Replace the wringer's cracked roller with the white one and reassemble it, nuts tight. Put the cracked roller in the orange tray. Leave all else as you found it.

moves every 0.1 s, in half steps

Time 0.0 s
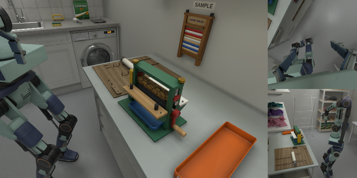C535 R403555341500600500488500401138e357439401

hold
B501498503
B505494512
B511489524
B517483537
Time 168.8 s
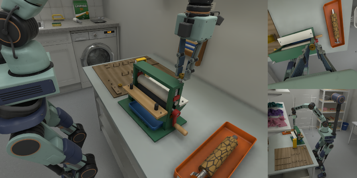C535 R543562364500600500557500418025e462464383

R500508500
R500502500
hold
hold
R500506500
R500512500500500500510
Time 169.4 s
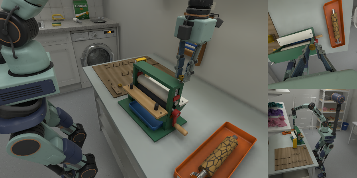C535 R543564364500600500557500418025e463464383

R500510500500500500505
hold
hold
hold
hold
R520500505
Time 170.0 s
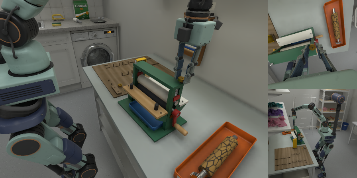C535 R543565364500600500557500418030e463464383

R534500510498498498500
R519502517
R493502518
R458500496500500500500
R444498467e464466496
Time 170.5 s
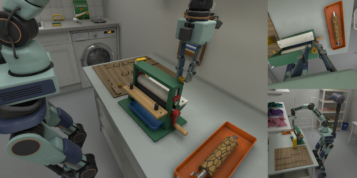C535 R544566366501600499558498419031e463464384

R458498462
R499498476
R540500504
R556504531
R540502536
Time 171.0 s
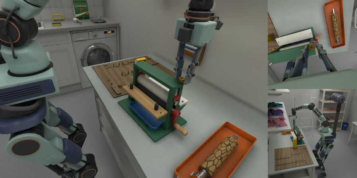C535 R545565365499600500558500419031e465466384

R503502524
R460498496
R444498469
R460498464
R497498474
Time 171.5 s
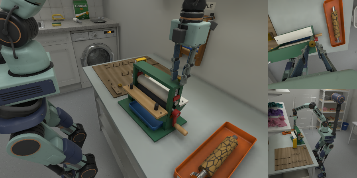C535 R539565362501600499558499418030e460462383

R540500504
R556502533
R540502536
R501502524
R460500496
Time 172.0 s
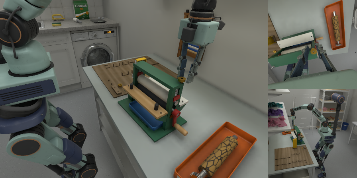C535 R546566367499600499558500418030e465466385

R446498467
R458498462
R497498476
R540500504
R556502533
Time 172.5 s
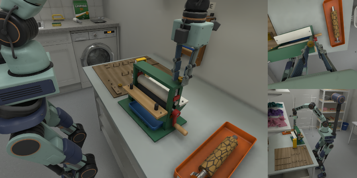C535 R542565362499600500558500419031e463464382

R540502536
R503502524
R460500496
R444498467e462464496
R460498462
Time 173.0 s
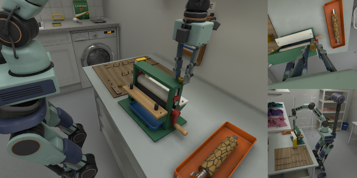C535 R541566363501600499558499418031e461463384

R499498476
R540500504
R556502533
R540502536
R503502524
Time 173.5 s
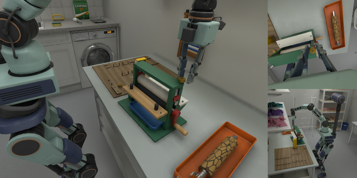C535 R547566366499600499558500419030e466467384

R460498496
R444498469
R460498464
R499498476
R540500504
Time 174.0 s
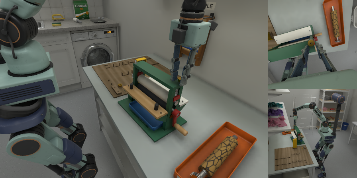C535 R540565361501600499558499418030e461462383

R556502531
R540502536
R501502524
R460498496
R444498467
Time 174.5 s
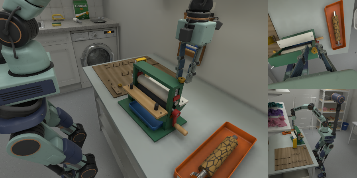C535 R544566366501600499558499419031e463465385

R458498462
R497498474
R542500506
R556502533
R540502534e521522521
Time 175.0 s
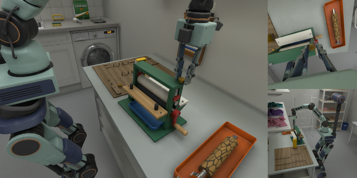C535 R545566365499600500558500419031e465466383

R503502524e495498520
R460500496e470472504
R444498467e460462490
R460498464e481480485
R499498476e509506488
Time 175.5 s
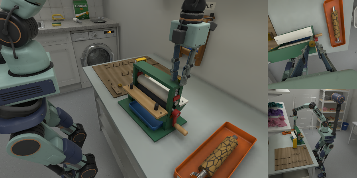C535 R539566362501600499558499418030e460462383

R540500504
R556504531
R540502536
R503502526
R460500496
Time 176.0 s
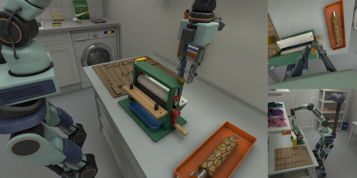C535 R546566367499600499558500418030e465467385

R446498467
R458498462
R497498476
R540500504
R556502531
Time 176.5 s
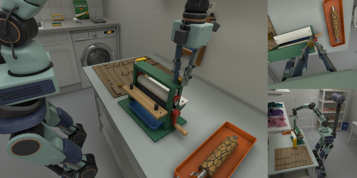C535 R541566362499600500558500419031e463464383

R540502536
R505502526
R462498498
R444498469
R446500457
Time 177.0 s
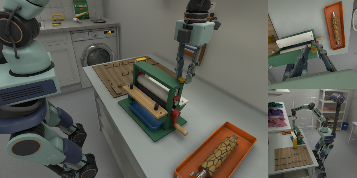C535 R543567365502600499559498419032e461463384

R468498466
R499500488
R506502498
hold
hold
